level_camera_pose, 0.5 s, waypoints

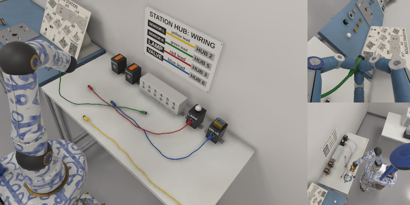R -433 753 963, -51 47 72, 57 -44 69, 8, tips 0 -15 132, 7 4 131, -11 7 133. Base. Camera 970, 4 73 68, 100 -6 0
R392688491449547572557456569008t500500500i500500500m500500500 B500500500

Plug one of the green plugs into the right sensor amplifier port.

R416701494474533591578452540000t499520482i492495496m521480473
